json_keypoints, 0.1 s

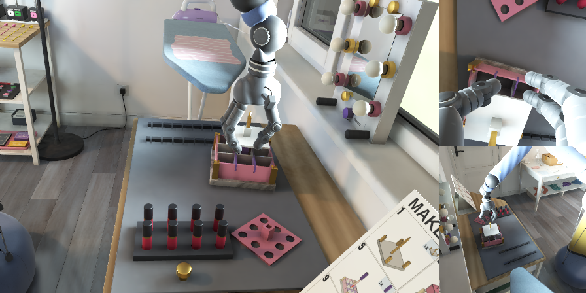R 463 -953 911, -1 2 -100, -77 63 2, 34, tips 0 -29 176, 15 27 178, -15 27 178. Base. Camera -219 -1343 1337, 71 49 -50, 61 -78 11
{"arm": {"points": [464.7, -955.1, 1030.6, 484.1, -970.0, 910.1, 442.3, -935.7, 911.2], "thumb": [0.0, -29.2, 176.4], "index": [15.2, 27.4, 178.3], "middle": [-15.2, 27.3, 178.4]}, "base": [0.0, 0.0, 0.000]}

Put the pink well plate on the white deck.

{"arm": {"points": [422.2, -984.4, 1012.7, 443.1, -996.5, 892.1, 396.6, -968.9, 893.4], "thumb": [0.0, -29.0, 177.2], "index": [15.2, 27.2, 178.2], "middle": [-15.2, 27.8, 178.5]}}
